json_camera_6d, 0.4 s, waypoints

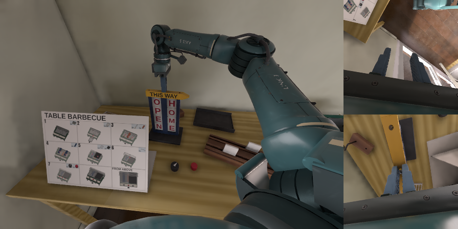R -35 -120 543, 1 80 60, -16 59 -79, 8. L -389 54 60, -1 80 60, 33 57 -75, 40. Base. Head -29 37. Camera 1292, 0 -80 -60
{"right": {"position": [-0.035, -0.120, 0.543], "rotation": [0.986, 0.091, -0.137, -0.165, 0.591, -0.790], "gripper": 0.008}, "left": {"position": [-0.389, 0.054, 0.060], "rotation": [0.944, -0.193, 0.267, 0.330, 0.568, -0.754], "gripper": 0.040}, "base": [0.000, 0.000, 0.000], "head": [-0.513, 0.638]}

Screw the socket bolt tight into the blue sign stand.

{"right": {"position": [-0.035, -0.121, 0.541], "rotation": [0.774, -0.383, 0.505, 0.634, 0.455, -0.626], "gripper": 0.023}, "left": {"position": [-0.389, 0.054, 0.059], "rotation": [0.944, -0.194, 0.267, 0.330, 0.569, -0.754], "gripper": 0.040}, "base": [0.000, 0.000, 0.000], "head": [-0.512, 0.637]}
